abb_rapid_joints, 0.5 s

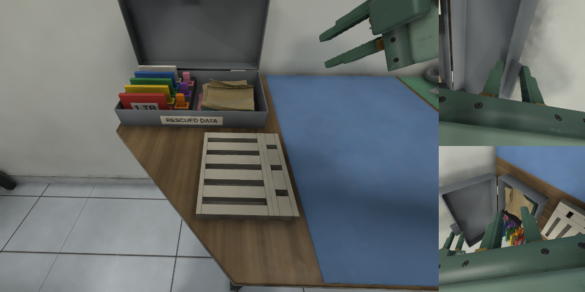R joints 130 55 -65 126 -129 100 107, 595 -170 189, 67 30 -68, -61 -30 -73, 28. L joints 141 10 -82 57 -141 96 109, 814 78 250, 74 1 -67, 67 1 74, 27. Torso joints 38. Base. Head 0 49. Camera 306 0 297, 66 0 -75, 0 -100 0
T_ROB_R: MoveAbsJ [130.5,54.9,-64.8,126.2,-129.3,99.9,107.3], vmax, fine, tool0;
T_ROB_R: g_MoveTo 28.3;
T_ROB_L: MoveAbsJ [141.3,9.9,-82.4,57.1,-141.2,95.7,109.4], vmax, fine, tool0;
T_ROB_L: g_MoveTo 27.3;
Set_torso [38.4];
Set_base [0.0,0.0,0.0];
Set_head [0.0,48.7];

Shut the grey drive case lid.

T_ROB_R: MoveAbsJ [130.5,54.9,-64.8,126.2,-129.3,100.0,107.3], vmax, fine, tool0;
T_ROB_L: MoveAbsJ [142.9,16.3,-82.9,73.2,-142.1,101.6,116.0], vmax, fine, tool0;
T_ROB_L: g_MoveTo 21.3;
